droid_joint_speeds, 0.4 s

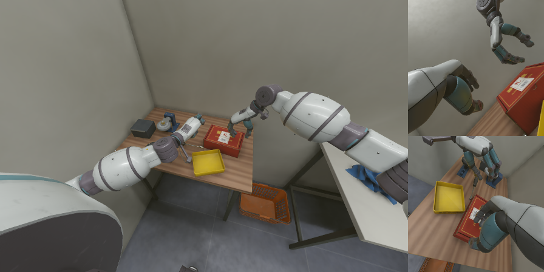R joints 85 26 -78 88 85 -71 -30, 691 41 160, 1 -21 -98, 5 98 -21, 46, tips 21 26 153, 30 94 154, 6 90 154. L joints 13 52 -23 128 -25 -38 57, 641 265 180, 76 6 -65, -64 26 -72, 37, tips 21 -29 153, 30 -87 155, 6 -87 155. Torso joints 542. Base. Head 22 46. Camera 138 30 682, 65 26 -72, 37 -93 0

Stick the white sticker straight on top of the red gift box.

[0.04, 0.24, 0.08, 0.18, 0.10, -0.09, -0.05, 0.63, 0.000, 0.000, 0.000, 0.000, -0.002, 0.000, 0.000, 0.000, 0.000, 0.00, 0.00, 0.01, 0.00, 0.00, 0.00, 0.00, 0.68, 0.000, 0.000, 0.000, 0.000, 0.000, 0.000, 0.000, 0.000, 0.000, -0.001, 0.000, 0.000, 0.000, 0.00, 0.00]
